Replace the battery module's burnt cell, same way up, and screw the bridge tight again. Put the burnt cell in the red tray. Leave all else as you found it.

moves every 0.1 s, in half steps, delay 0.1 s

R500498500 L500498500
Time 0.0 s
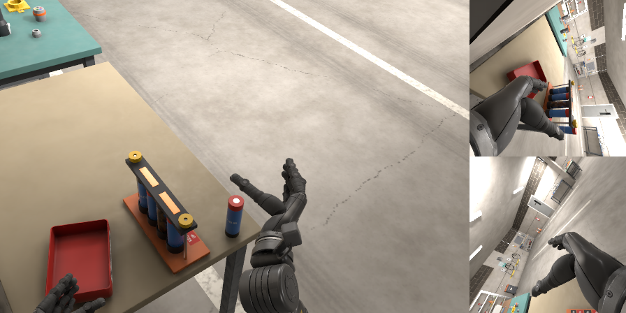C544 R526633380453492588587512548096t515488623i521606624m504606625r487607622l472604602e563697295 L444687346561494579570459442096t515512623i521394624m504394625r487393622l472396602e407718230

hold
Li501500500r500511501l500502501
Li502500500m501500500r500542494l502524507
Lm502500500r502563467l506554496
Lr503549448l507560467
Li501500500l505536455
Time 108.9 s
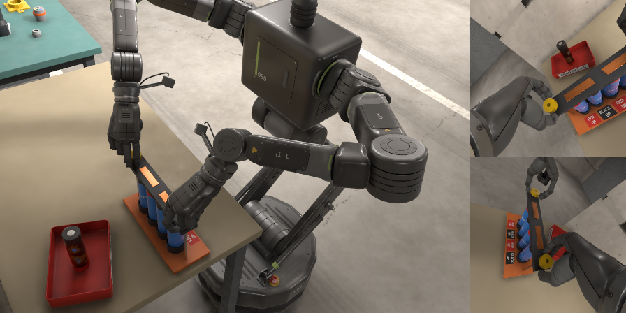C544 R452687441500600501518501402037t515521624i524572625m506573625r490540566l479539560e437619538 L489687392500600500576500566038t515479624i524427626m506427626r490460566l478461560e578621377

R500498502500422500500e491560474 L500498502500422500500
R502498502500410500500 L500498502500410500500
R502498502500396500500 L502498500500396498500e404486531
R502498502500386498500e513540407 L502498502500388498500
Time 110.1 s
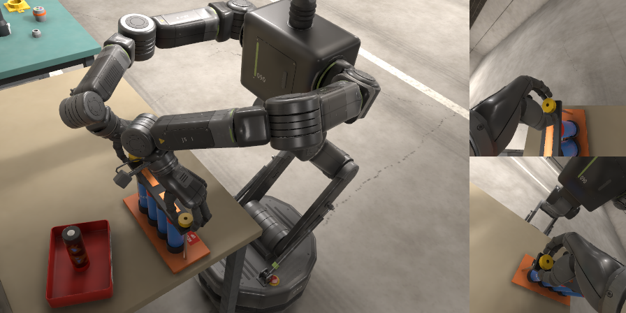C544 R452687441501600500579499561037t515521624i524572625m506573625r490540566l479539560e450634496 L489687391500600500407500537038t515479624i524427626m506427626r490460566l478461560e537613396

R498498504 L502498504500500500500
hold
R500496502t500505500i500497500m500496500 L502498502500502500500t500496500i500506500m500506500
R500494500500504500500t500511500i500491500m500490500 L502498502500506500500t500490500i500511500m500511500
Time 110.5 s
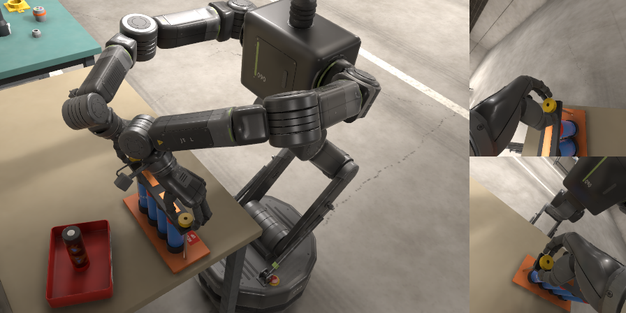C544 R452687441500600500578500562036t515521624i524572625m506573625r490540566l479539560e450634496 L489687392500600500407500536037t515479624i524428626m506427626r490460566l478461560e537613396

R500494502500506500500t500502499i500500501m500499500 L502496502500508500500t500497500i500502499m500502499
Rt501507498i500498500m500498499r500500498l500500499 Lt501492499i499503499m500503498r500500498l500499498
Rt501515495i499495498m500495497r500500497l500500497 Lt502485496i499506498m499506497r500500497l501500497
Rt502520494i499492497m500492497r500500497l501500497 Lt502481494i499509498m499509497r500500497l501499497
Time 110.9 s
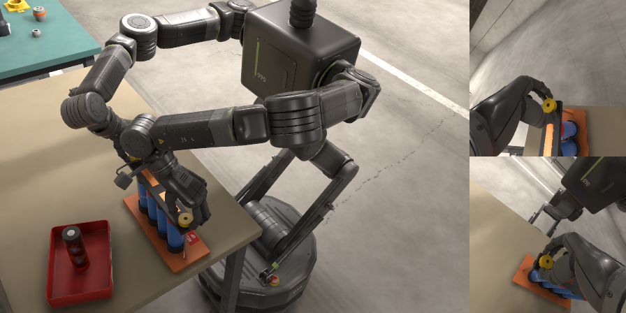C544 R452687441500600500580500560027t515527624i524568625m506569625r490540565l478539559e450634496 L489687392500600500408500539026t515473624i523433625m506432625r490460565l478461559e537613396

R502496502500518500500t502518495m500492497r500500497 L502496502500518500500r500500497l501499497
R502496502500556502500t502516496i499494499m500492498r500500497l501501498 L502496502500556502500t501481494i499511497m500511496r500500497
R502496504498590502500t502513497m500493498r500500497l501500498e458502568 L502496502500588502500i499510497r500500497l500500498
R502496504498608500500t501511497i499495499m500494498r500500497l500500498 L502494502500606500500t500484495i499508498m500509497r500500497l500500498e543464486
